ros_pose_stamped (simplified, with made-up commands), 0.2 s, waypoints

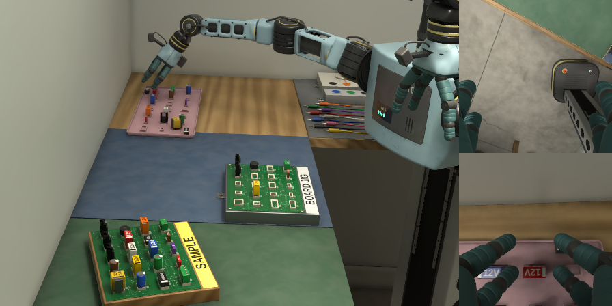R 460 -777 63, 51 -26 -82, -46 -89 -1, 36, tips 19 -26 131, 19 26 131, -19 26 131, -19 -26 131. L 403 401 355, 0 0 -100, 0 -100 0, 112, tips 19 66 131, 19 -66 131, -19 -66 131, -19 66 131. Base. Camera 1200 1217 755, -42 -81 -40, -90 44 5
right_pose: {position: {x: 0.4604, y: -0.7768, z: 0.0634}, orientation: {x: 0.926, y: -0.227, z: 0.293, w: 0.069}}
right_gripper: {position: 0.0358}
right_thumb: {thumb_x: 0.0186, thumb_y: -0.0263, thumb_z: 0.1308}
right_index: {index_x: 0.0186, index_y: 0.0256, index_z: 0.1314}
right_middle: {middle_x: -0.0186, middle_y: 0.0261, middle_z: 0.1309}
right_ring: {ring_x: -0.0186, ring_y: -0.0257, ring_z: 0.1309}
left_pose: {position: {x: 0.4025, y: 0.4011, z: 0.3552}, orientation: {x: -1.000, y: 0.000, z: 0.001, w: 0.000}}
left_gripper: {position: 0.1117}
left_thumb: {thumb_x: 0.0186, thumb_y: 0.0661, thumb_z: 0.1311}
left_index: {index_x: 0.0186, index_y: -0.0661, index_z: 0.1310}
left_middle: {middle_x: -0.0186, middle_y: -0.0661, middle_z: 0.1310}
left_ring: {ring_x: -0.0186, ring_y: 0.0661, ring_z: 0.1310}
base: {forward: 0.0000, left: 0.0000, turn_left: 0.000}

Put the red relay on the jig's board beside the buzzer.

right_pose: {position: {x: 0.4615, y: -0.7758, z: 0.0637}, orientation: {x: 0.927, y: -0.223, z: 0.293, w: 0.067}}
right_thumb: {thumb_x: 0.0186, thumb_y: -0.0256, thumb_z: 0.1310}
right_index: {index_x: 0.0186, index_y: 0.0257, index_z: 0.1313}
right_middle: {middle_x: -0.0186, middle_y: 0.0263, middle_z: 0.1308}
right_ring: {ring_x: -0.0186, ring_y: -0.0258, ring_z: 0.1309}
left_pose: {position: {x: 0.4024, y: 0.4013, z: 0.3552}, orientation: {x: -1.000, y: 0.000, z: 0.000, w: -0.001}}
base: {forward: -0.0001, left: 0.0000, turn_left: 0.000}
